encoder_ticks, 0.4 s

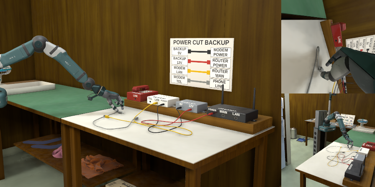R joints 18 55 83 -15 -43, 766 -237 31, 29 -52 -80, 95 27 17, 12, tips 15 28 125, 15 66 125, 6 44 74. Torso joints 575. Base. Camera 73 -1992 453, 42 89 -17, 90 -43 -1
2249,2673,2988,1876,1560,12,15,28,125,15,66,125,6,44,74,575,0,0,2048

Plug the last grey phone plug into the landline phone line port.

2249,2698,2975,1862,1559,4,15,33,125,15,60,126,6,43,74,575,0,0,2048
